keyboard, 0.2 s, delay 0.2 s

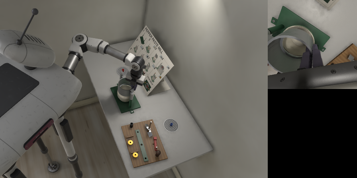R 105 1163 907, 0 100 -1, 93 0 -36, 5. Camera 1304, 7 79 61, 100 -9 0

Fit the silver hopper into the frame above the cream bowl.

> f1 z15
